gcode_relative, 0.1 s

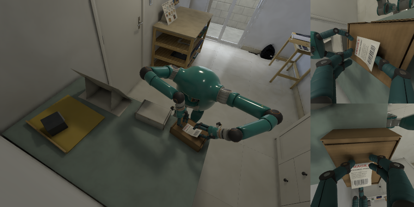R 440 76 942, -6 34 -94, -100 3 7, 32, tips 0 -26 146, 12 24 147, -12 23 146. L 457 187 972, -8 -73 -68, -2 68 -73, 53, tips 0 38 145, 12 -32 147, -12 -32 147. Base. Camera 1058 184 1794, -57 -33 -75, -56 82 7

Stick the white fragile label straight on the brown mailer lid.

T1 G91 G1 X0.0 Y0.0 Z0.0 A0.0 B0.0 C0.0 S31.7
T2 G91 G1 X0.0 Y-0.8 Z0.4 A0.0 B0.0 C0.0 S60.6
T2 M100 (thumb) 0.0 1.2 0.0
T2 M100 (index) 0.0 -1.3 0.0
T2 M100 (middle) 0.0 -1.6 0.0
